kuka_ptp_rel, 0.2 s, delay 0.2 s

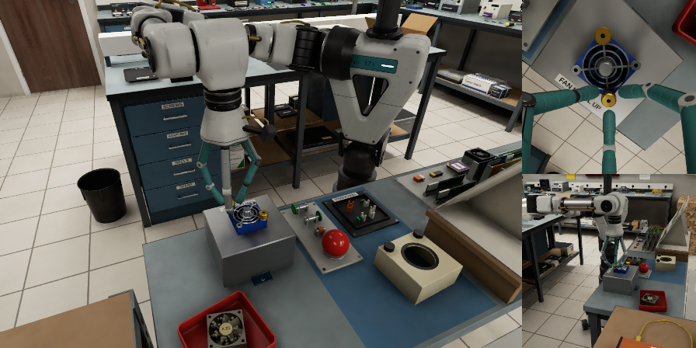R joints 113 41 -98 96 -77 92 -100, 531 -128 127, 0 0 -100, 90 -44 0, 26, tips 0 -19 200, 17 10 199, -16 10 199. Torso joints 274. Camera 924 178 531, -71 -42 -56, -51 86 0

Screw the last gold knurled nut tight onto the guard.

PTP_REL {A1 -0.54, A2 -0.02, A3 0.41, A4 0.22, A5 -0.67, A6 0.09, A7 -20.64}
GRIP(19.5)
SET_thumb({thumb_x 0.0, thumb_y 5.1, thumb_z -1.0})
SET_index({index_x -3.1, index_y -1.5, index_z 0.1})
SET_middle({middle_x 3.1, middle_y -1.5, middle_z 0.0})
SET_torso({t1 1.0})
